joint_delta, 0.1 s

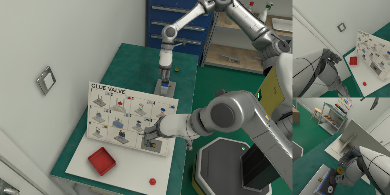R joints 106 59 -118 91 -21 46 101, 608 -111 161, 0 0 -100, -3 100 0, 33, tips 15 26 134, 26 75 136, 7 75 135, -11 44 71. L joints 127 104 -94 119 99 -78 42, 527 422 413, 0 0 -100, -100 0 0, 104, tips 9 10 133, 25 -112 135, 7 -113 135, -11 -113 131. Torso joints 642. Base. Camera 537 730 963, 13 -63 -77, -97 -23 2

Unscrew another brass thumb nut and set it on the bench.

R499502501502500499499494t501504500i499496500m500496500r500500499 L501501500501500499500500 B500500500
